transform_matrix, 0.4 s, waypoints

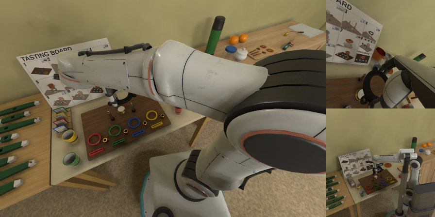R 461 280 149, 4 -4 -100, 94 -33 5, 107, tips 22 0 177, 33 129 178, 9 128 178, -15 60 80, -31 60 73. Base. Camera 12 145 614, 57 -10 -82, -17 -99 0
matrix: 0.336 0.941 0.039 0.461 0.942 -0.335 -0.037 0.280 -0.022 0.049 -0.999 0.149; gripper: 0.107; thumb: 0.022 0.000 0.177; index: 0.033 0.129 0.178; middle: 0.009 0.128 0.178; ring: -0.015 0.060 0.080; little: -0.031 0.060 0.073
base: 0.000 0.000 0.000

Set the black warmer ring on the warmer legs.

matrix: 0.306 0.951 0.038 0.449 0.952 -0.305 -0.018 0.303 -0.006 0.042 -0.999 0.119; gripper: 0.092; thumb: 0.023 0.028 0.177; index: 0.032 0.114 0.178; middle: 0.009 0.115 0.177; ring: -0.015 0.061 0.079
